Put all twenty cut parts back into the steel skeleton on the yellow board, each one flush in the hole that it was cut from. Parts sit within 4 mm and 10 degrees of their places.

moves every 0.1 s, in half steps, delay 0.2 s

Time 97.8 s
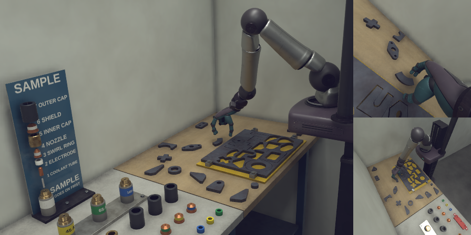C519 R540668670500600500412500548060t515510625i523584626m506584625r490541564l478539557e569538621

Rr500499501l501500501
hold
hold
hold
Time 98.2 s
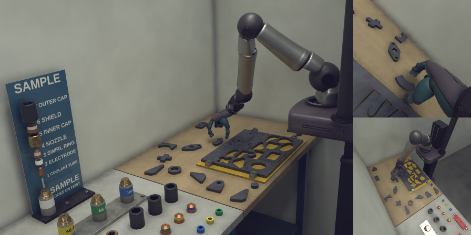C519 R537671671499600501410498544060t515510625i523584626m506584625r490540566l479539559e566541622

hold
R504498501
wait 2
R503500503500498500500t500510500i500490500m500495500
R503504503
R503516503t500504500i500496500m500495500
R502528501t500503500i500497500m500495500
R502532501m500495500
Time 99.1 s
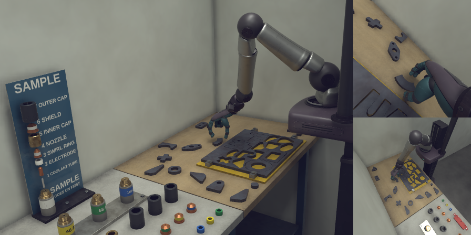C519 R538671672499600501410498544047t515516625i523577626m506580625r490540566l479539560e566542623

R502528501t500505499i500495499m500498499l500500499
R502518501t500501500i500499500m500499500l500499500
Rm500499500l500499500
Rt500499500l500500501
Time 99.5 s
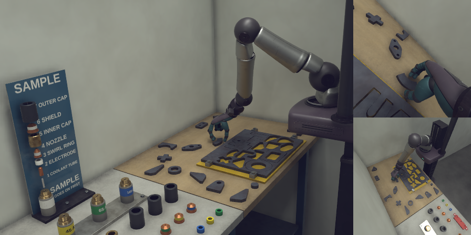C519 R538676672499600501410498543040t515520625i523573626m506575625r490540566l479539560e563546623

Rl500501500
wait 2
R503498499501500503500t500512500i500486499m500488500
hold
Rt500512500i500493500m500488500
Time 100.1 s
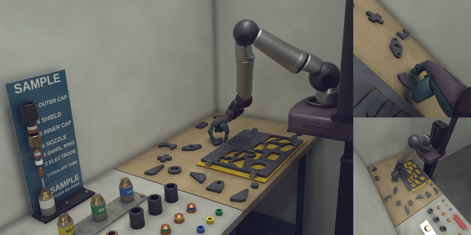C519 R537677672499600501410498543039t515520624i523574626m506574625r490540566l479539560e562547623

Rt500502499i500498499m500500499
Rt502515495i499493497m500495497r500500499l500500499
R503498499t503527490i498486495m499489494r500500497l500500497
R503486499t504534486i497482494m499484493l501500497
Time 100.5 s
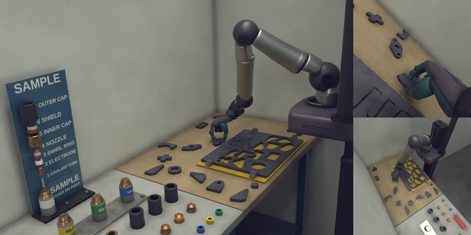C519 R537677672498600501410497543024t515527625i524565626m506565626r490540566l479539560e562548623

R503474499500498500500m499484493r500500497
R503464499500488500500t504533486i498481494m499483493r500500497l501501498
R503462499500472500500i498481493m499484493l501500498
R505462493498454499500r500500497l500500498e529468537
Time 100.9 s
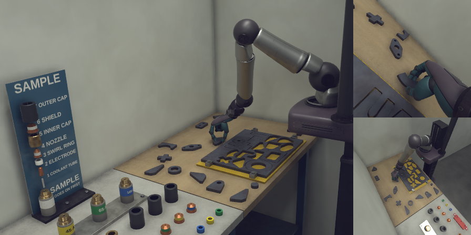C519 R538675671498600501410497543021t515529624i523564625m506565625r490540563l479539557e563546623

R504464489497442501500r500500497l500500498
R507468481498436499500
R509474476500432500500r500501498l500501498
R511482470500432500500
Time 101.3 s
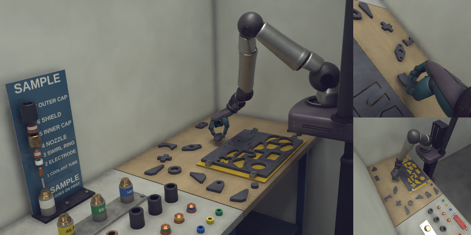C519 R538669670498600500403498522021t515529624i523564626m507565625r491540559l479540554e567540627

R512488468498432499500
R511494466498432499500r499501498l500501499e496510511
R511498466498432499500
R511498466498432499500
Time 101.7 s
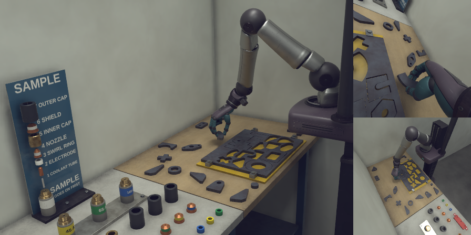C519 R539666666498600500401498483021t515529624i523564626m507565625r491541558l479541552e570538632

R511498466500432500500r500502499
R511498466500432500500
R511498466500432500500
R511498466500432500500
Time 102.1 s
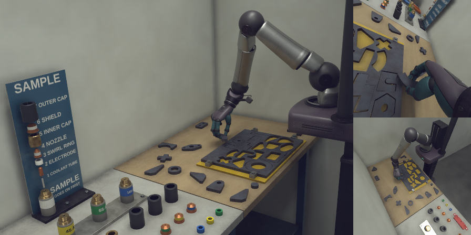C519 R540666660499600499416499446021t515529624i523564626m507565625r490542556l478542551e569540633

R511498466501432498500
R509498465501432498500
R509498465501432498500
R512498464498432499500
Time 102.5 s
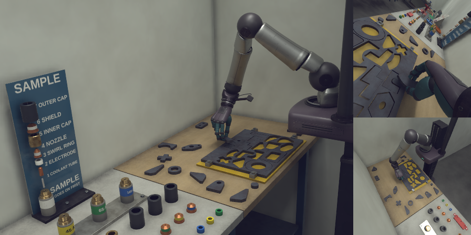C519 R542666655500600499440499420021t515529624i523564626m507565625r490543556l478542551e567542632

R512498464500432500500
R511498466500432500500
R511498466500432500500
R511498466500432500500
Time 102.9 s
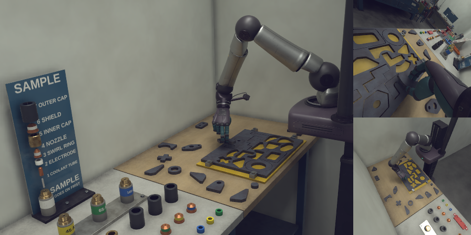C519 R543666648501600500482500402021t515529624i523564626m507565625r490543556l478542551e565544628

R511498466500432500500
R512498464500432500500
R511498466500432500500
R511498466502432501500
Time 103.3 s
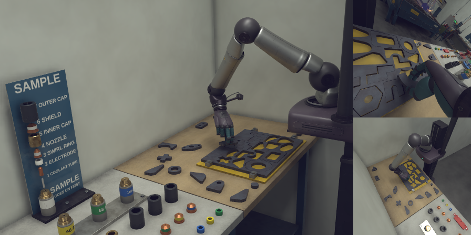C519 R545666642501600500522500402021t515529624i523564626m507565625r490543556l478542551e563546622

R511500466502432501500
R509502465502434501500
R511506466500438500500
R508514473500450500500
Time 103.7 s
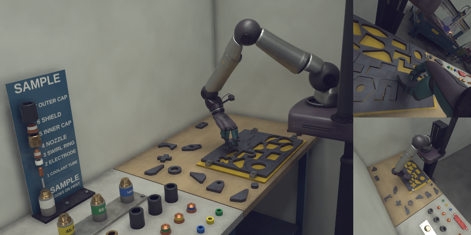C519 R546666636500600501559501419021t515529624i523564626m507565625r490543556l478542551e562546614

R509520482500464500500
R505516491500478500500
hold
hold
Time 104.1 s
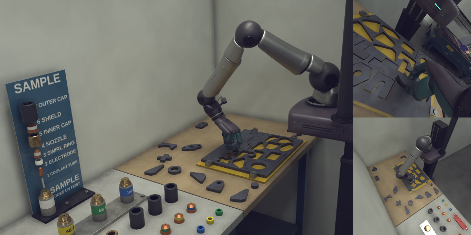C519 R547668631500600501580501440021t515529624i523564626m507565625r490543556l478542551e562547607

hold
R501504503502510501500t503532486
R500510504501516503500
R500514504501516503500
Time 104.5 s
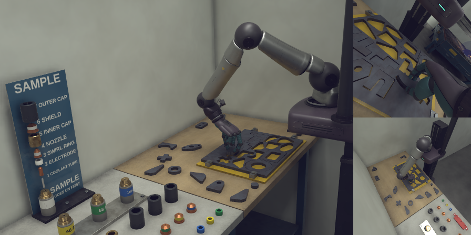C519 R547670630500600501584501445021t515529624i523564626m507565625r490543556l478542551e561548606

R503512503
hold
hold
hold
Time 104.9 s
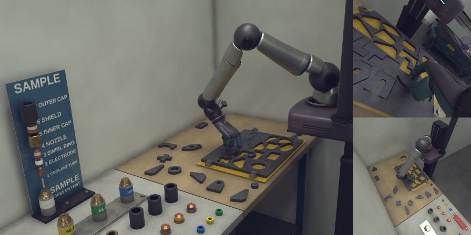C519 R547672631499600502580502439021t514529624i523564626m507565625r490543556l478542551e561549608

Rt502518495i500491497m499492497
Rt500501500i500500501m500499500
Rt500498500i500502500m500502500
R502496501t500497499i499505500m500504500
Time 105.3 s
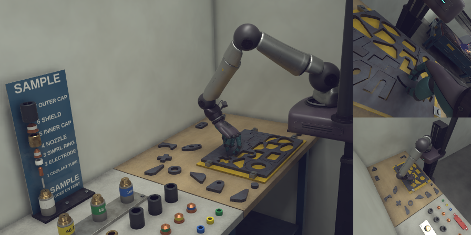C519 R547672631499600502579502439022t514528624i523563625m506565625r490543556l478542551e561550608

R497482497t501491500i500512500m500511500r500499502l500499502
R486466492499502502500t501480500i500525499m500522500r500496503l500498504
R455462478499512502500t501472500i501530499m500526500r500499505l500499503
R421470466498524499500i501521500m500520500r500499503l501498503
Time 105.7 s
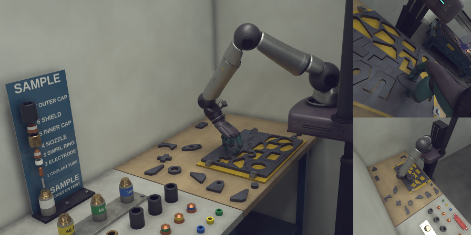C519 R546671631499600502579502439037t514521624i523572626m506573625r490542557l478541552e561549608

R396484454498540499500t500488500r500501505l501498503
R386492450498552499500t500497500l501499503
R383496449498560499500r500501503
R383498449497562501500r500500502l500500501
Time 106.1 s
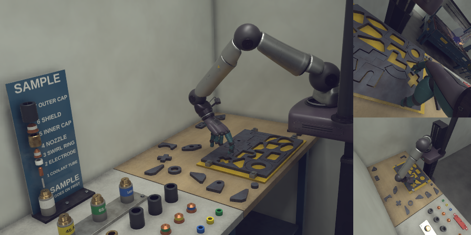C519 R533666625499600502569502427087t515496624i524598626m507597626r490541562l479538557e561550607

R383498447497562501500l500500501
R383498447497562501500l500500501
R381498446497562501500r500499501
R383500447497562501500
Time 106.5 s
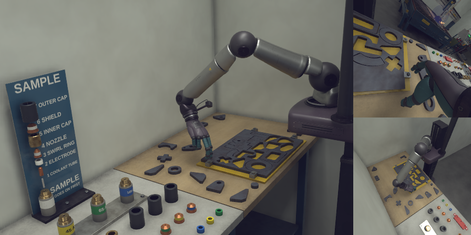C519 R513666616500600501539501408086t515496624i524598626m507597625r490541565l479538559e557556608

R388508451497560503500
R399518455497556503500
R429530468499546504500
R458536482499536502500
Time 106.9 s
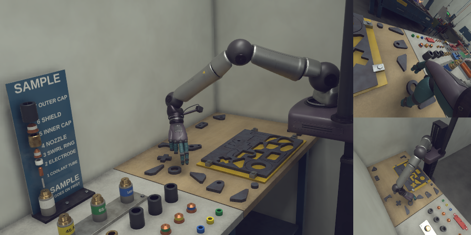C519 R493667607501600500505500400086t515496624i524598626m507597625r490540566l479539559e554563608

R483526494499522502500
R496514499
R502502501
hold
